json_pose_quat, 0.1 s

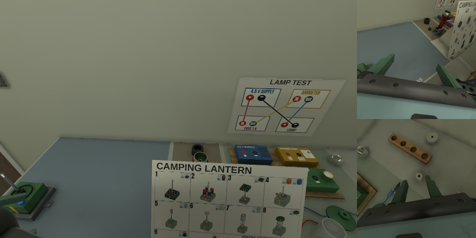R 555 -636 103, 54 -30 -79, -48 -88 1, 46. L 201 447 199, 76 -37 -53, -45 -89 -4, 110. Base. Camera 136 27 627, 77 25 -58, 31 -95 0
{"right": {"position": [0.555, -0.636, 0.103], "rotation": [0.084, 0.917, -0.233, 0.314], "gripper": 0.046}, "left": {"position": [0.201, 0.447, 0.199], "rotation": [0.098, 0.849, -0.212, 0.474], "gripper": 0.110}, "base": [0.000, 0.000, 0.000]}

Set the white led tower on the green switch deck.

{"right": {"position": [0.556, -0.641, 0.098], "rotation": [0.085, 0.916, -0.233, 0.314]}}
